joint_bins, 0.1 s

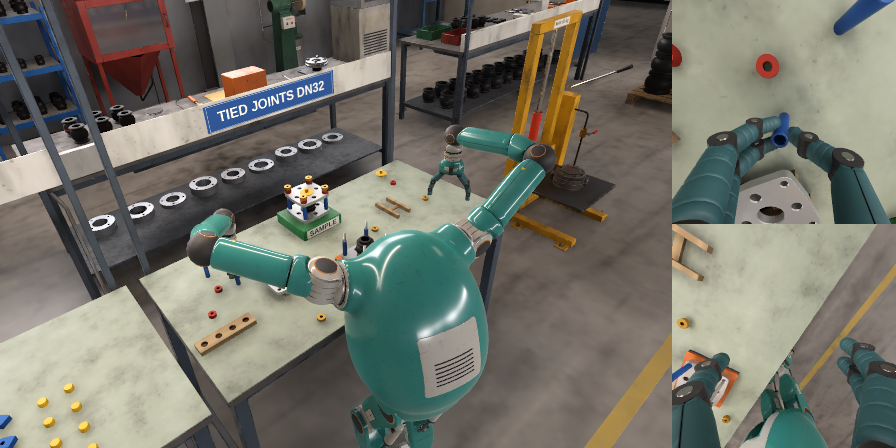R joints 28 124 -3 111 123 -86 155, 367 -412 222, 0 0 -100, -66 -75 1, 121, tips 0 -70 145, 12 68 146, -12 68 147. L joints 113 84 -108 92 -73 69 6, 508 397 57, 1 -1 -100, 95 -32 1, 5, tips 0 11 144, 12 -12 146, -12 -10 146. Torso joints 442. Base. Camera -786 547 1111, 76 -32 -57, -42 -90 -5

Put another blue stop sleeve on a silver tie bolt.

128 128 128 128 128 128 128 243 128 128 128 128 128 128 128 128 128 130 129 129 129 128 131 128 0 128 128 128 128 128 128 128 128 128 128 128 128 128
